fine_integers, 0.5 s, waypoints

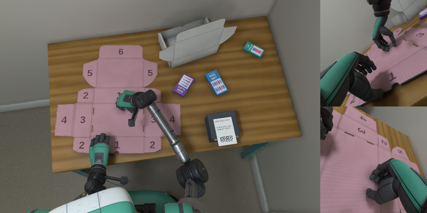R 546 -26 818, -3 -6 -100, 43 90 -6, 23, tips 15 28 124, 21 66 125, 4 66 125, -12 66 122, -28 69 109. L 385 59 840, 46 -1 -89, -89 3 -46, 50, tips 14 -12 125, 21 -77 125, 4 -77 125, -12 -77 122, -27 -79 109. Base. Camera 127 -153 2111, 31 -1 -95, -5 -100 0
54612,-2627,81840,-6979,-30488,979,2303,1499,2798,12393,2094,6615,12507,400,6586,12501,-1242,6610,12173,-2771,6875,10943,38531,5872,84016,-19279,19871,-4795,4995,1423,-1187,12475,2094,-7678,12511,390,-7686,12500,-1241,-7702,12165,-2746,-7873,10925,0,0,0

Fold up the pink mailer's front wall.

54047,-2991,79491,-6764,-30263,1670,2685,1512,2791,12395,2300,7297,12690,401,6626,12514,-1244,6604,12176,-2762,6860,10941,40982,5798,87817,-19186,19753,-4949,1843,1950,-4385,11769,2091,-7640,12476,390,-7702,12505,-1244,-7688,12162,-2744,-7877,10922,-18,-2,-1
